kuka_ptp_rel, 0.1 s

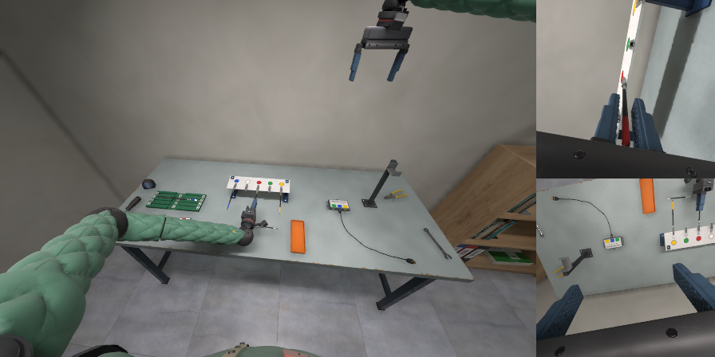R joints 124 47 -107 92 -67 97 -136, 800 -298 741, 0 0 -100, 0 100 0, 110. L joints 55 36 -106 97 -50 -70 -151, 791 103 119, 99 -15 0, 0 5 -100, 16. Torso joints 914. Camera 150 2 880, 74 3 -67, 4 -100 0

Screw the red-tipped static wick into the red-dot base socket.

R: PTP_REL {A1 0.01, A2 0.04, A3 0.00, A4 0.05, A5 -0.01, A6 0.00, A7 0.02}
L: PTP_REL {A1 -0.01, A2 -0.02, A3 -0.02, A4 -0.02, A5 -0.10, A6 -0.08, A7 -0.15}
L: GRIP(19.0)
